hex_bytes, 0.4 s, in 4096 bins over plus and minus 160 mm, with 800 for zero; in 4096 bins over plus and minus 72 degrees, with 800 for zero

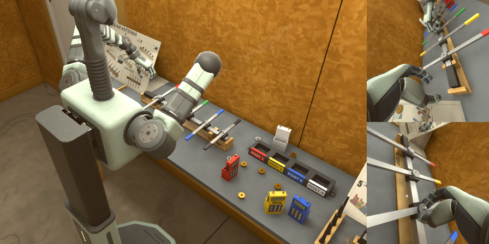R 11 950 1185, 1 100 3, 5 -3 100, 22, tips 13 22 104, 20 58 105, 5 57 105, -8 36 48. L -209 901 1422, 0 100 0, -98 0 22, 35, tips 13 -16 104, 20 -63 105, 6 -64 106, -8 -34 56. Base. Camera 1031, -1 65 76, 100 2 0

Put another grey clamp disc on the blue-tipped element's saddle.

60A77F67B7FF7FE80F9417F27D080180181D8007FF82D8048007F28477FE804802800800800907800800800800800800800800800800800800800800800
